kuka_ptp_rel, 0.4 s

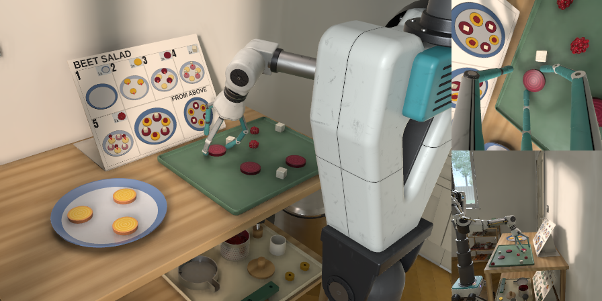R joints 43 43 -45 84 -138 72 34, 677 -275 29, 45 -5 -89, -89 10 -45, 69, tips 0 -41 199, 36 20 199, -35 20 199. Torso joints 473. Base. Camera -251 497 686, 65 -58 -49, -65 -76 2

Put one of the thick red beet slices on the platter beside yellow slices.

PTP_REL {A1 0.03, A2 -0.06, A3 -0.01, A4 -0.11, A5 -0.02, A6 -0.03, A7 -0.04}
GRIP(33.1)
SET_thumb({thumb_x 0.0, thumb_y 14.3, thumb_z -2.0})
SET_index({index_x -15.9, index_y -8.8, index_z -2.4})
SET_middle({middle_x 16.2, middle_y -8.9, middle_z -2.4})
